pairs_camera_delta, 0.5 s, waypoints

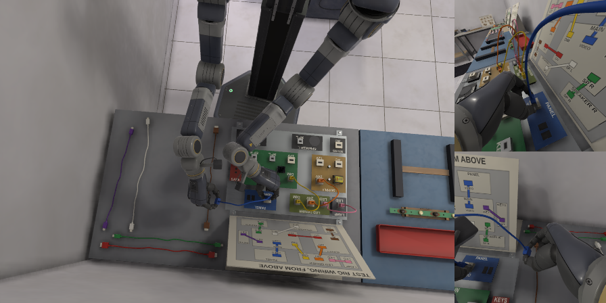R -38 167 1076, 50 36 79, -30 92 -23, 7, tips 15 32 124, 15 63 126, 7 45 62, -10 43 56, -22 42 51. L 148 165 1145, 6 66 75, -99 -8 15, 8, tips 14 -31 124, 16 -62 126, 7 -45 63, -10 -43 56, -22 -42 51. Base. Camera 1206, 1 -24 -97

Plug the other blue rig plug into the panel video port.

R: position x=+14 y=-5 z=+0 rotation rx=+0.1 ry=-0.2 rz=-1.0 grip=-7 thumb thumb_x=+1 thumb_y=+8 thumb_z=-2 index index_x=+1 index_y=-10 index_z=-3 middle middle_x=+0 middle_y=+0 middle_z=+0 ring ring_x=+0 ring_y=+0 ring_z=+0 little little_x=+1 little_y=+0 little_z=+1 | L: position x=+14 y=-7 z=+1 rotation rx=-0.4 ry=-0.1 rz=-0.8 grip=-8 thumb thumb_x=+2 thumb_y=-8 thumb_z=-2 index index_x=+1 index_y=+9 index_z=-3 middle middle_x=+0 middle_y=+0 middle_z=+0 ring ring_x=+0 ring_y=+0 ring_z=+0 little little_x=+0 little_y=+0 little_z=+0 | base forward=+9 left=-4 turn_left=-0.9
